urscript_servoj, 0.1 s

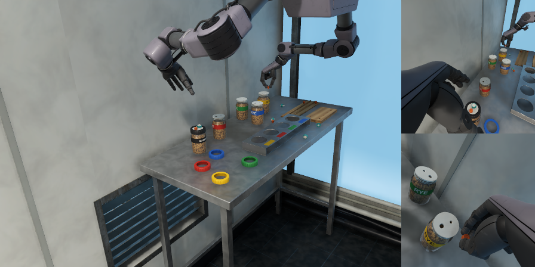R joints -7 24 96 38 -54 -24, 434 -370 142, 0 0 -100, 93 37 0, 5, tips 15 37 124, 21 57 125, 5 57 125, -12 42 57, -28 39 51. L joints -15 64 116 100 -61 -18, 351 330 321, -32 -38 -87, -77 64 0, 96, tips 15 12 123, 26 -105 124, 5 -106 125, -16 -106 122, -40 -102 103. Torso joints 742. Base. Camera -560 1260 687, 63 -67 -39, -75 -66 -7
servoj([-0.1250, 0.4163, 1.6779, 0.6625, -0.9358, -0.4172]) # right
rq_move(241) # right
set_thumb([0.015, 0.037, 0.124]) # right
set_index([0.021, 0.057, 0.125]) # right
set_middle([0.005, 0.057, 0.125]) # right
set_ring([-0.012, 0.042, 0.057]) # right
set_little([-0.028, 0.039, 0.051]) # right
servoj([-0.2566, 1.1212, 2.0195, 1.7503, -1.0599, -0.3189]) # left
rq_move(0) # left
set_thumb([0.015, 0.012, 0.123]) # left
set_index([0.026, -0.105, 0.124]) # left
set_middle([0.005, -0.106, 0.125]) # left
set_ring([-0.016, -0.106, 0.122]) # left
set_little([-0.040, -0.102, 0.103]) # left
set_torso([0.742])
set_base([0.000, 0.000, 0.0000])

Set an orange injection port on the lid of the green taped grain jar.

servoj([-0.0642, 0.2880, 1.7188, 0.5863, -1.0734, -0.5018]) # right
rq_move(255) # right
set_thumb([0.017, 0.050, 0.119]) # right
set_index([0.020, 0.050, 0.122]) # right
set_middle([0.005, 0.050, 0.122]) # right
set_ring([-0.011, 0.041, 0.057]) # right
set_little([-0.027, 0.040, 0.051]) # right
